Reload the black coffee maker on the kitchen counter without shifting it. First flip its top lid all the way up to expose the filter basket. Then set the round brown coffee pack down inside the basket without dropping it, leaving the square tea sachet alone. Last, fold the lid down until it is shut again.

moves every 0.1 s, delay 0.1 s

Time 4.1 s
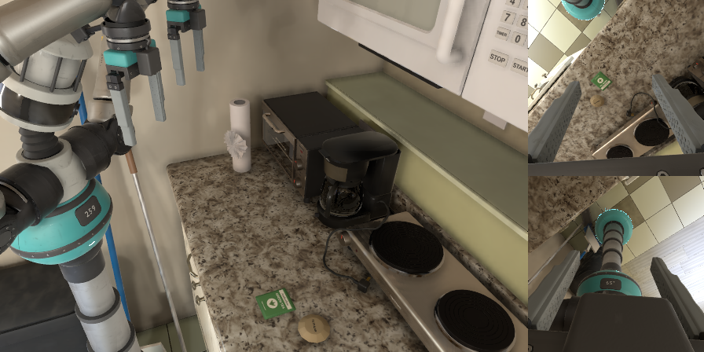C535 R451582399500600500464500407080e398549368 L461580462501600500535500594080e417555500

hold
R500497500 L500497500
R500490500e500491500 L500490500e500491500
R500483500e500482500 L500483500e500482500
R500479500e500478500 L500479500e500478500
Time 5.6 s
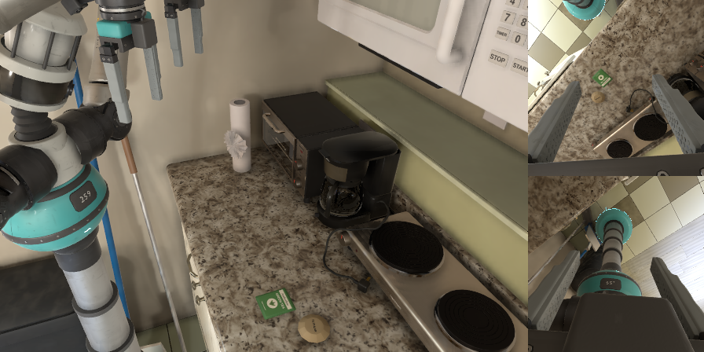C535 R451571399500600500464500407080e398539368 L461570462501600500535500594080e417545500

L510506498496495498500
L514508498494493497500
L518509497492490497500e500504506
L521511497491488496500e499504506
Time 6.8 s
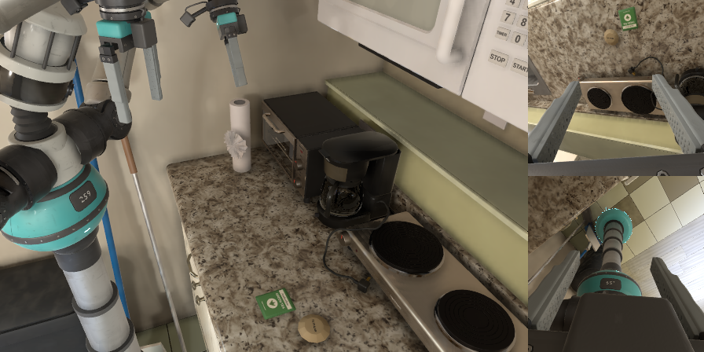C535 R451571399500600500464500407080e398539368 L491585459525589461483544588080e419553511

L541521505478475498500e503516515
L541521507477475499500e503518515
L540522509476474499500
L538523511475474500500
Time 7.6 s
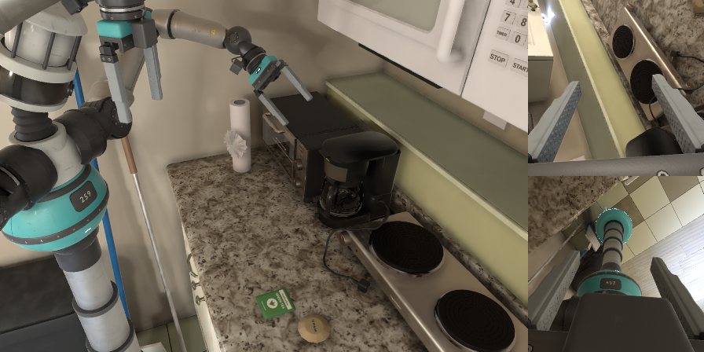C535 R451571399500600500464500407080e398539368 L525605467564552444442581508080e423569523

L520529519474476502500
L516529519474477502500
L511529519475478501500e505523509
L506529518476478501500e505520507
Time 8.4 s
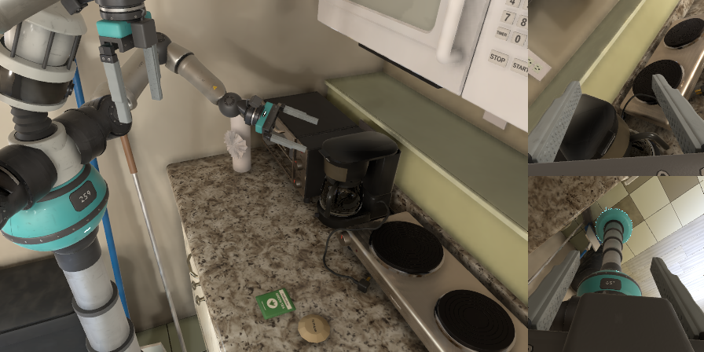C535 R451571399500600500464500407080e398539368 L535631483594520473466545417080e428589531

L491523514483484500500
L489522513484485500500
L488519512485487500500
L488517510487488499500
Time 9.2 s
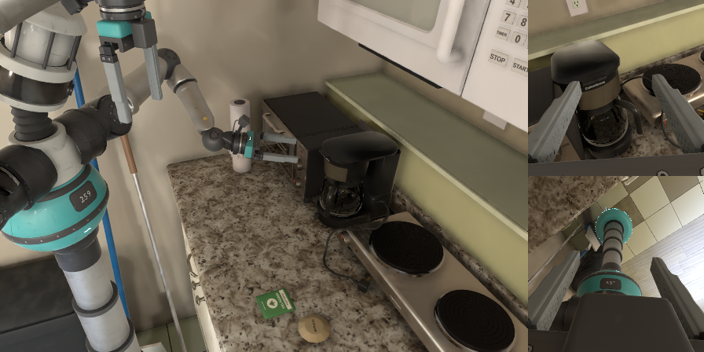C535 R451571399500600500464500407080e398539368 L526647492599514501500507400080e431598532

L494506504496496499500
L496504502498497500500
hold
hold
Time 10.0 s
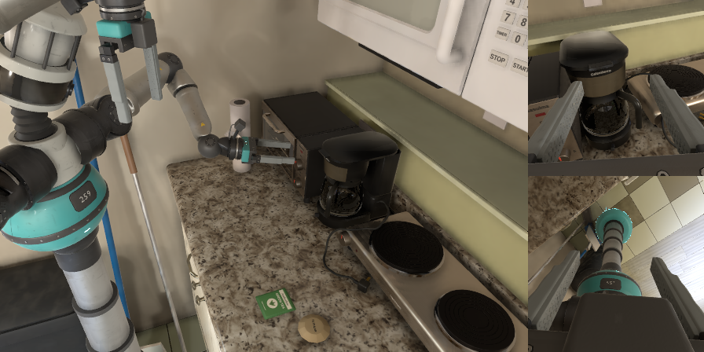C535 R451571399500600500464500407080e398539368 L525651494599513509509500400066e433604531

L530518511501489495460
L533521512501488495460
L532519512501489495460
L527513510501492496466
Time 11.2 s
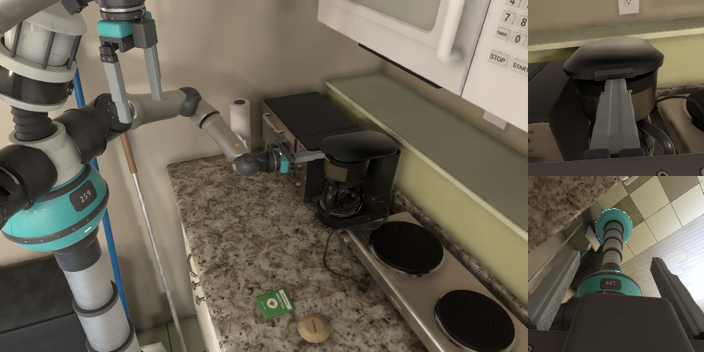C535 R451571399500600500464500407080e398539368 L549652503595503530530500405000e444621524

L509456503
L513455505
L516456507501499499500
L520459509501498498500
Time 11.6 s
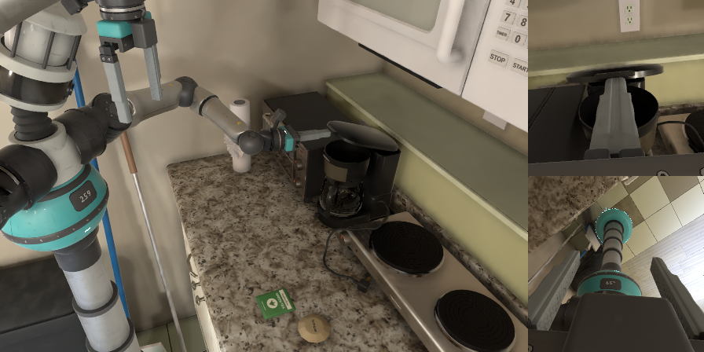C535 R451571399500600500464500407080e398539368 L553634505595503531531500405000e444616526

L523461510501498497500
L526462512501498497500
L529464513501498497500
L532468514501498498500
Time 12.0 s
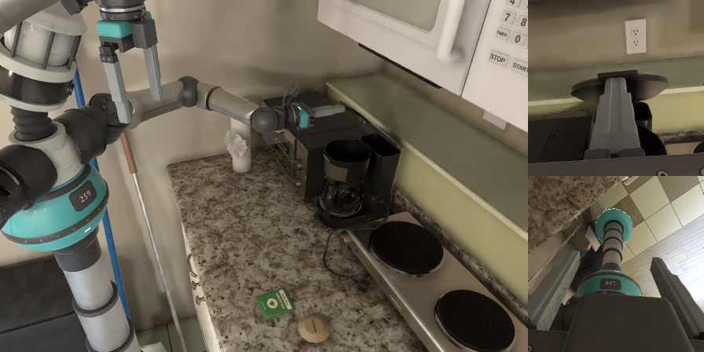C535 R451571399500600500464500407080e398539368 L563616510594499534534500406000e449617522

L534472514501498498500
L535476515501498497500
L535482517501498497500
L530490518
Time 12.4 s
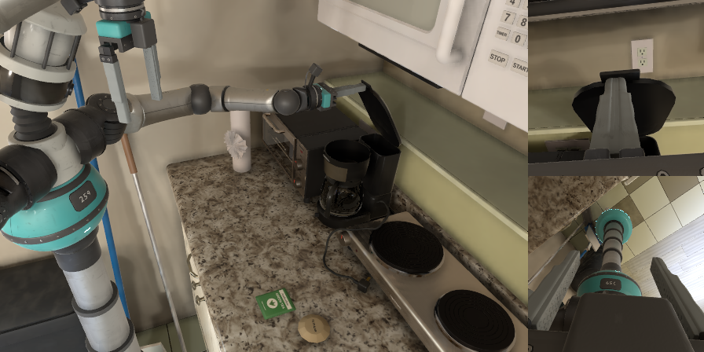C535 R451571399500600500464500407080e398539368 L578605516593495536536500407000e460619512

L525497519501499499500
L521500518501499499500
L518501516501498499500
L516500513
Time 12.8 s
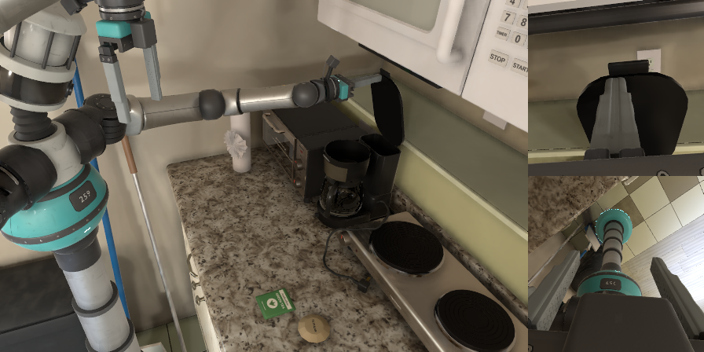C535 R451571399500600500464500407080e398539368 L587603522593493537537500407000e465618505

L516499511500499499500
L514498510
L511500507
L506501504
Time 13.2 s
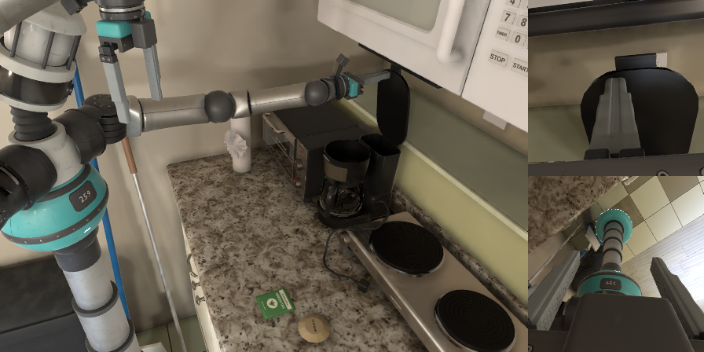C535 R451571399500600500464500407080e398539368 L594602526592492538538500408000e472615495

hold
hold
hold
hold
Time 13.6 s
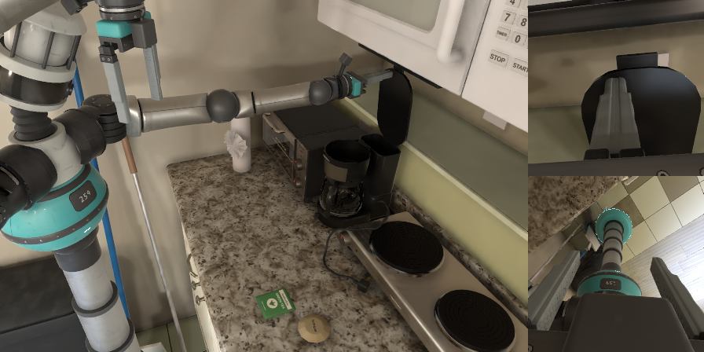C535 R451571399500600500464500407080e398539368 L595602527592492538539500408000e474612491

L494502499
L488503496
L479505492
L473507487500500501500
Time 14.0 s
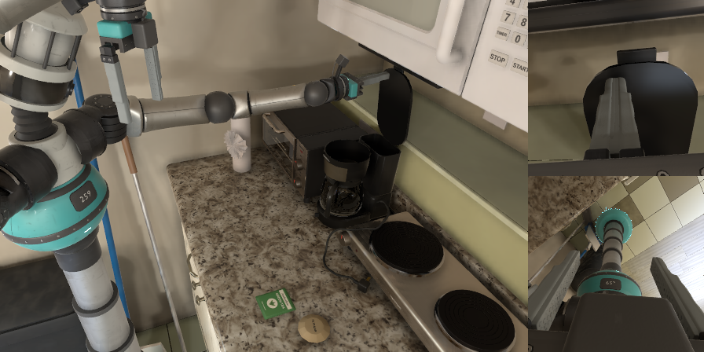C535 R451571399500600500464500407080e398539368 L592603526592492539539500408000e471616497

L471509481500501502540
L470514472499503505540
L468519464498505509540
L469523459498506513540
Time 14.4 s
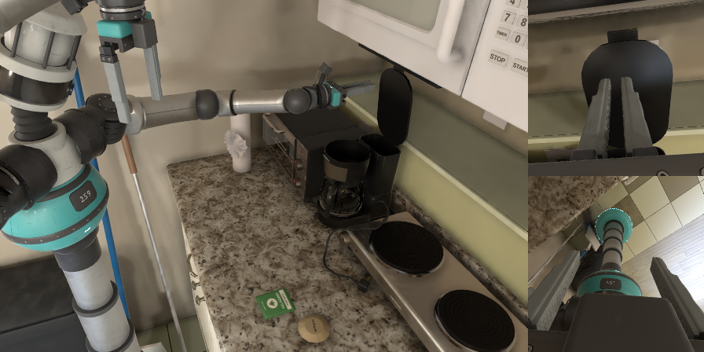C535 R451571399499600500464500407080e398539368 L579608516593498536536501407016e460620511

L471525456499507514540
L473525455499507514540
L473525456498507514540
L473524456498507514533
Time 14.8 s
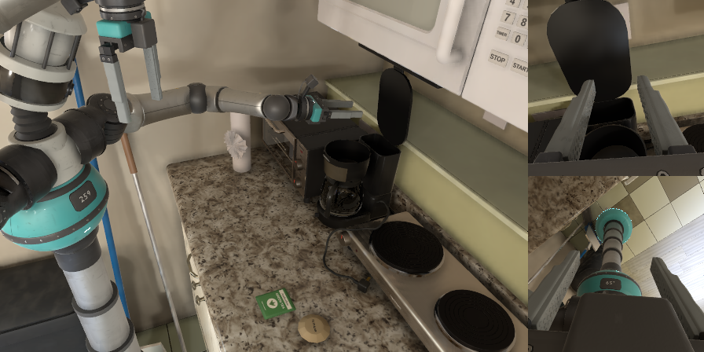C535 R451571399500600500464500407080e398539368 L566619498595517527526506404052e454618518

L473525456498507513500
L474526456498506513500e505500496
L475528457499506513500
L477529457499506512500
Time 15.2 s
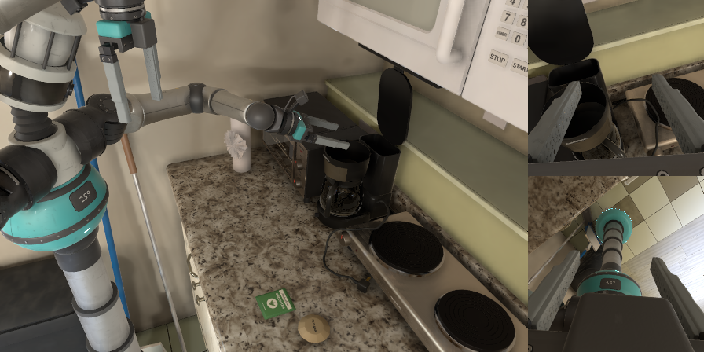C535 R451571399500600500464500407080e398539368 L553631477591538516514508401080e455619517

L479532457499506512500
L481533458498505511500
L483534458498505510500
L485536459499505510500
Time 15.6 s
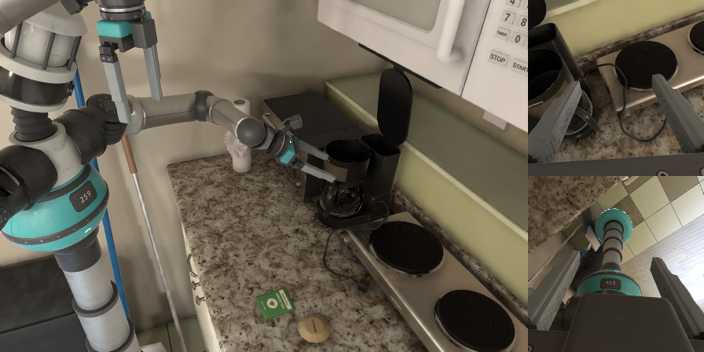C535 R451571399500600500464500407080e398539368 L545644460585551509506508400080e458622513

L487537460499504509500
L488539460499504509500
L489539461499504508500
L490540462499504508500
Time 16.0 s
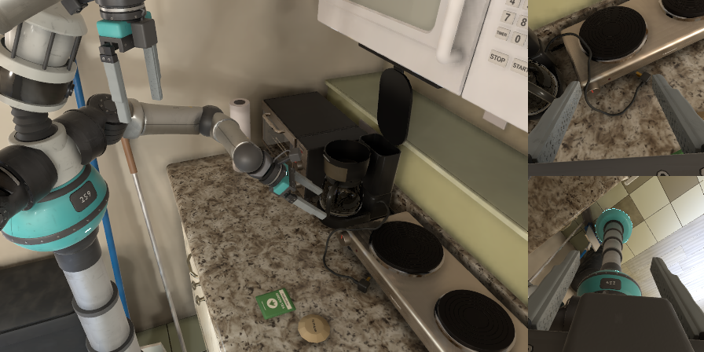C535 R451571399500600500464500407080e398539368 L540660443578563503498507400080e464630503

L490540462499504508500
L490539461499504507500
L490538461499504507500
L489540461499504508500
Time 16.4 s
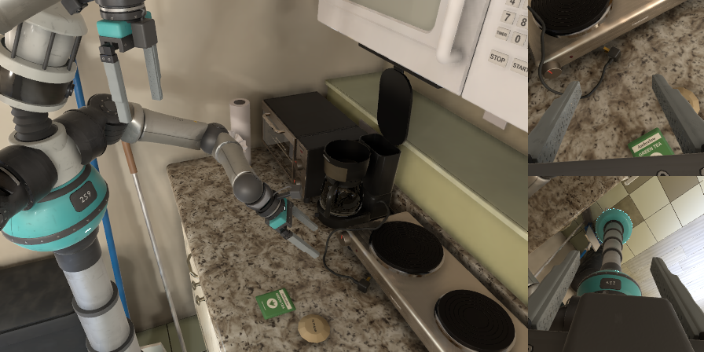C535 R451571399500600500464500407080e398539368 L535680424569572497491505401080e468639488

L489539462499504508500
L490539462499504508500
L490538462499504507500
L490536464499503507500
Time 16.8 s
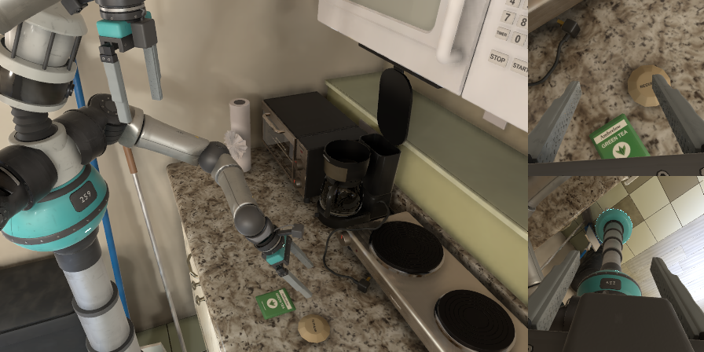C535 R451571399500600500464500407080e398539368 L531697407560580493485502401080e468646474

L491530470499503506500
L494521479499502504500
L496513488499501503500
L499505494
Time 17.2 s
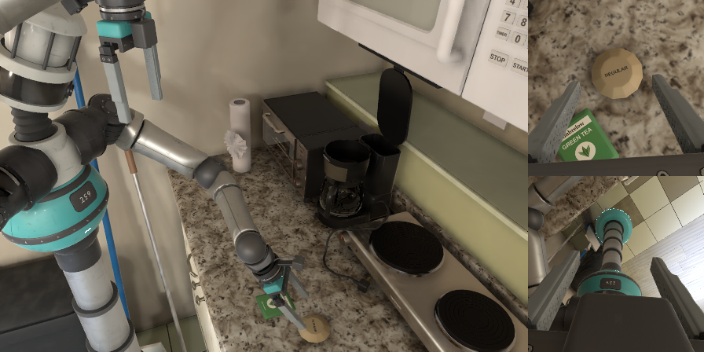C535 R451571399500600500464500407080e398539368 L528707397554584490482500402080e467649464

L500501499
hold
hold
L505503500
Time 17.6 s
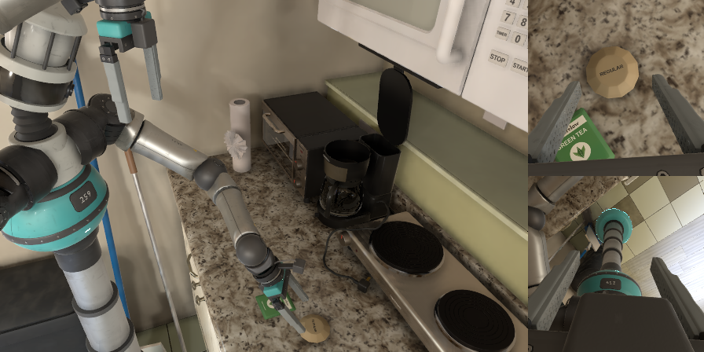C535 R451571399500600500464500407080e398539368 L528707397554584490482500402080e467649464

L511507500
L519512499
L523515499
L520517499500499500500
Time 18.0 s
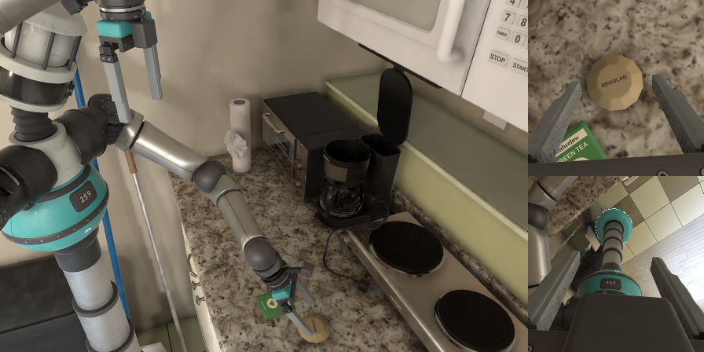C535 R451571399500600500464500407080e398539368 L534711397554584490482500402080e467649461

L514517499
L507516499
L503515500500500499500
L501514500
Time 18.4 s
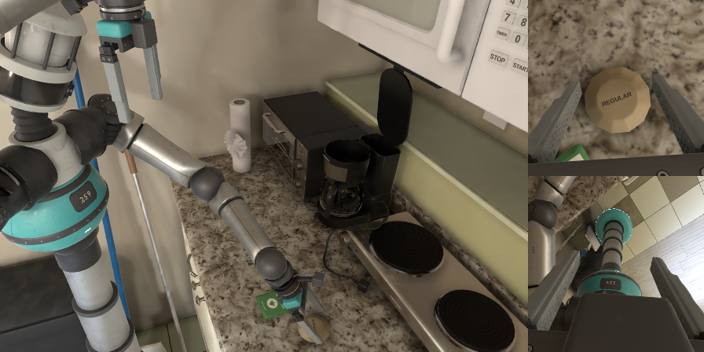C535 R451571399500600500464500407080e398539368 L539718397554584490483500401080e466649453

L501511500
L500507500
hold
hold
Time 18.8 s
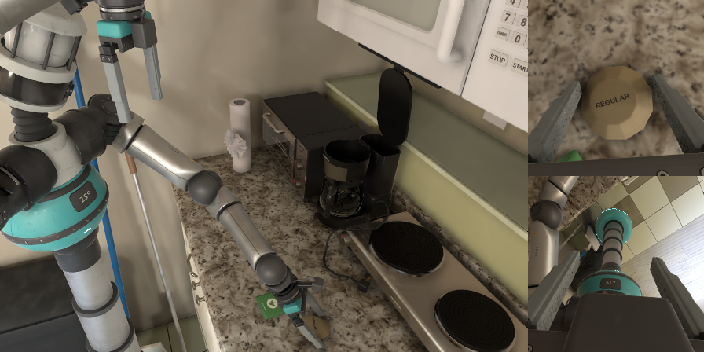C535 R451571399500600500464500407080e398539368 L539722397554583491483500401080e465650450

hold
L500500500
L500498500500500500493
L500498500
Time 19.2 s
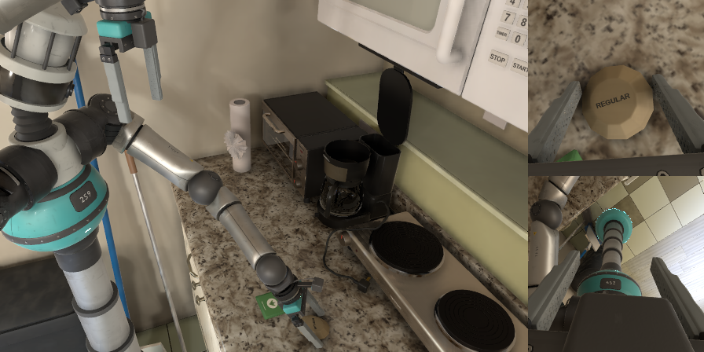C535 R451571399500600500464500407080e398539368 L539722397554583491483500401079e465650450

L500499500500500500493
hold
L500500500500500500493
hold
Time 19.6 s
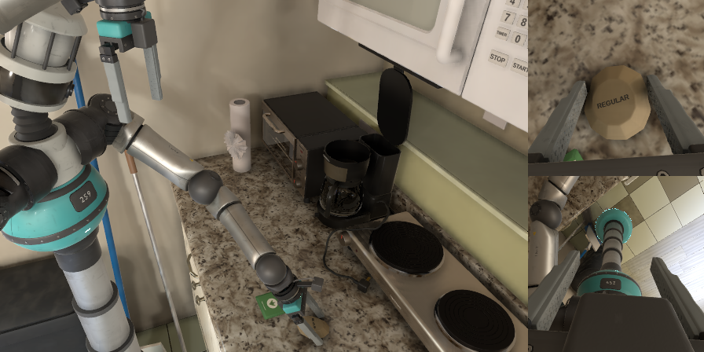C535 R451571399500600500464500407080e398539368 L539721397554583491483500401061e465650451

L500500500500500500493
hold
L500500500500500500493
hold
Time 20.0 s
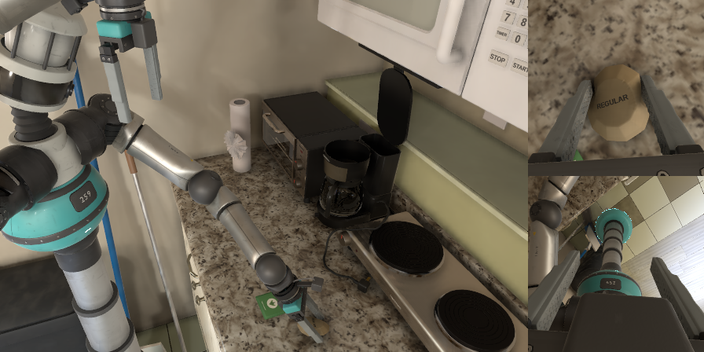C535 R451571399500600500464500407080e398539368 L539721397554583491483500401048e465650451

L500500500500500500493
hold
L500500500500500501493
hold
